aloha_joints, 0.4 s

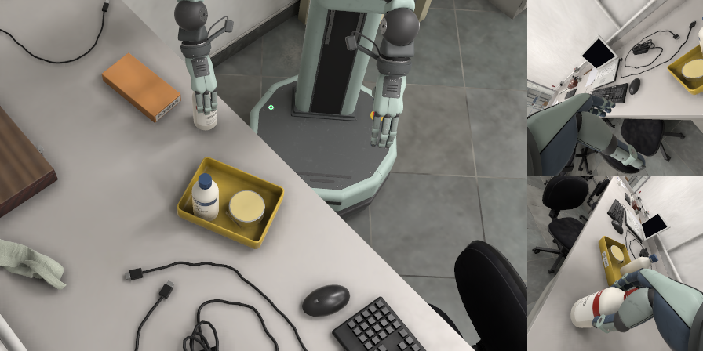R joints 153 5 -48 124 -49 -7 -43, 430 -351 1006, 1 0 -100, 95 31 1, 48, tips 13 7 105, 17 66 105, 3 69 105, -11 64 102. L joints 144 -1 57 74 62 -25 -14, 561 1 1164, 0 0 -100, -100 0 0, 81, tips 13 10 103, 18 -89 104, 3 -89 105, -11 -90 102. Torso joints 712. Camera 1384 -241 2389, -48 2 -87, -6 100 5
[2.509, -0.020, 1.000, 1.288, 1.088, -0.435, -0.241, 1.00, 0.013, 0.010, 0.103, 0.018, -0.089, 0.104, 0.003, -0.089, 0.105, -0.011, -0.090, 0.102, 2.676, 0.083, -0.841, 2.161, -0.855, -0.120, -0.752, 0.59, 0.013, 0.007, 0.105, 0.017, 0.066, 0.105, 0.003, 0.069, 0.105, -0.011, 0.064, 0.102, 0.712]

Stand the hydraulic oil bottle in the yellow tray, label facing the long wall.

[2.508, -0.020, 0.999, 1.287, 1.088, -0.435, -0.241, 1.00, 0.013, 0.010, 0.103, 0.018, -0.089, 0.104, 0.003, -0.089, 0.105, -0.011, -0.090, 0.102, 2.733, -0.108, -0.787, 2.175, -0.707, -0.062, -0.298, 0.41, 0.014, 0.033, 0.100, 0.017, 0.050, 0.102, 0.003, 0.059, 0.104, -0.010, 0.061, 0.101, 0.712]
